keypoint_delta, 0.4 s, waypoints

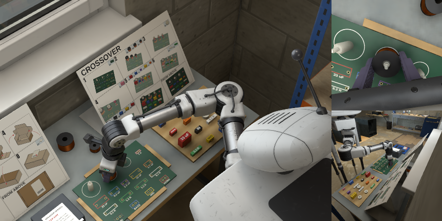R -184 1387 871, -17 99 3, 20 0 98, 47. Base. Camera 2180, 0 77 63, 100 0 0

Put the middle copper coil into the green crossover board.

R500499500498500490502500510
